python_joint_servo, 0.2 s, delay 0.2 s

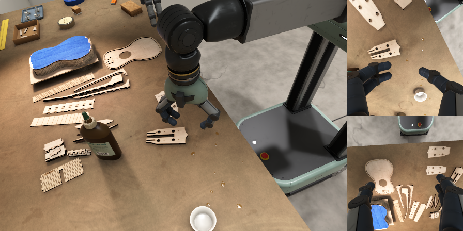R joints 0 106 186 0 -106 -90, 633 -169 226, 0 0 -100, 0 100 0, 126, tips 0 -75 146, 12 74 147, -12 74 147. L joints 2 95 198 0 -95 -41, 666 189 111, 0 0 -100, -77 63 0, 54, tips 0 36 139, 12 -34 135, -12 -34 135. Torso joints 676. Camera 777 514 561, -15 -62 -77, -93 35 -11
right.servo_j([-0.001, 1.845, 0.186, 0.000, -1.845, -1.569])
right.gripper.move(0.126)
right.move_thumb(0.000, -0.075, 0.146)
right.move_index(0.012, 0.074, 0.147)
right.move_middle(-0.012, 0.074, 0.147)
left.servo_j([0.030, 1.652, 0.198, -0.003, -1.652, -0.718])
left.gripper.move(0.054)
left.move_thumb(0.000, 0.036, 0.139)
left.move_index(0.012, -0.034, 0.135)
left.move_middle(-0.012, -0.034, 0.135)
torso.move(0.676)

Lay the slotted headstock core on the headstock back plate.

right.servo_j([0.004, 1.846, 0.185, 0.000, -1.846, -1.574])
left.servo_j([-0.042, 1.596, 0.237, -0.001, -1.594, -1.405])
left.gripper.move(0.056)
left.move_thumb(0.000, 0.037, 0.135)
left.move_index(0.012, -0.035, 0.135)
left.move_middle(-0.012, -0.035, 0.135)
